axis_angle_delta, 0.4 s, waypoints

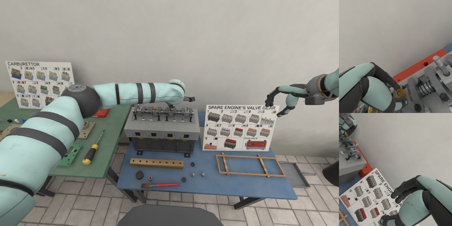R 428 -330 1168, 0 0 -100, 98 20 0, 36, tips 12 15 104, 18 64 106, 3 63 105. L 577 26 1007, 0 -1 -100, -95 -30 0, 8, tips 13 -25 104, 13 -54 105, 5 -36 62. Base. Head 3 43. Camera 97 3 1469, 69 4 -72, 6 -100 0

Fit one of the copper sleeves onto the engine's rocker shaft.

right position: 0.0 0.0 0.0; gripper: 3.6; thumb: 0.0 0.0 0.0; index: 0.0 -0.1 0.0; middle: 0.0 -0.1 0.0
left position: 0.0 0.0 0.1; rotation: 0.22 0.06 -0.97 2.3; gripper: 0.0; thumb: 0.2 -1.6 -0.5; index: 0.3 1.5 -0.5; middle: 0.0 0.0 -0.3
base: 0.0 0.0 0.0
head: 0.0 0.1
